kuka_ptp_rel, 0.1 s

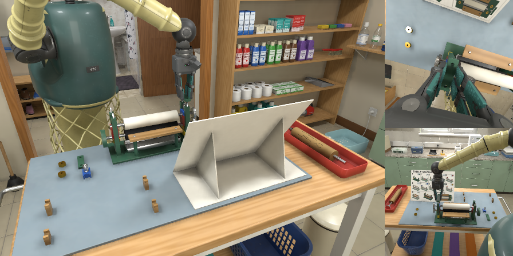R joints 130 1 50 93 -44 -59 80, 697 164 1077, 1 -1 -100, -29 -96 0, 21. Torso joints 666. Base. Camera 1475 -445 1439, -68 57 -46, 64 77 0

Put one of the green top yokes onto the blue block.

PTP_REL {A1 -0.15, A2 -0.07, A3 -0.21, A4 0.09, A5 -0.08, A6 0.33, A7 0.02}
GRIP(11.9)
